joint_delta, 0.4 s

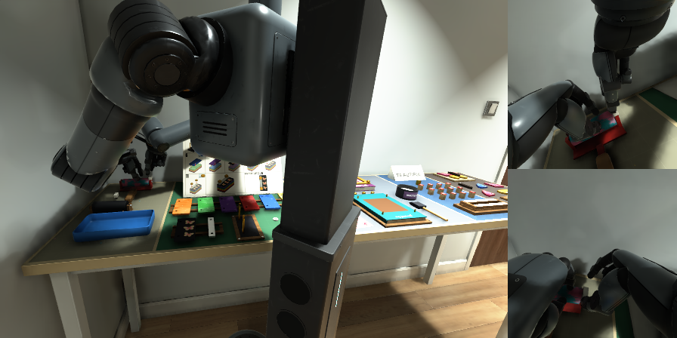R joints 63 37 -83 88 36 -81 137, 655 -92 80, 19 19 -96, 55 -83 -6, 22, tips 17 20 124, 26 74 125, 6 44 74, -13 40 67. L joints 42 16 -38 67 61 -40 -10, 677 -45 62, 2 -38 -92, -73 62 -27, 3, tips 17 -32 123, 25 -60 125, 6 -44 75, -13 -41 67. Torso joints 700. Base. Camera -236 431 389, 54 -79 -29, -82 -58 4

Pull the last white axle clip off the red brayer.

R488480474457485543517499t500501500i500500500m500500500r500500500 L510472499427551536420501t500501500i500500500m500500500r500500500 T499 B500500500
